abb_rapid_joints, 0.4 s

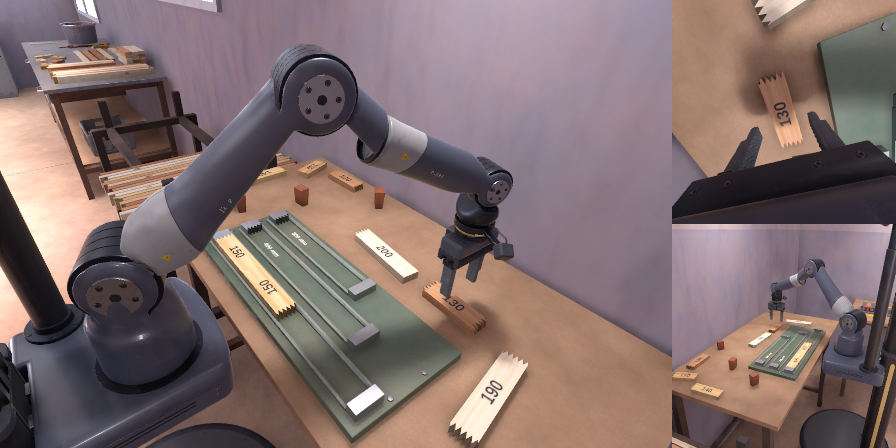R joints 21 54 60 0 66 71, 597 -207 81, 1 -1 -100, -100 3 -1, 68. Torso joints 526. Base. Camera 41 -514 590, 52 66 -54, 80 -60 2
MoveAbsJ [21.0,54.3,59.6,-0.3,65.6,71.1], vmax, fine, tool0;
g_MoveTo 67.9;
Set_torso [526.3];
Set_base [0.0,0.0,0.0];

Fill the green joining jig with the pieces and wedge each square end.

MoveAbsJ [20.5,58.8,59.8,-0.4,60.9,71.6], vmax, fine, tool0;
g_MoveTo 56.9;
Set_base [0.0,0.1,0.0];
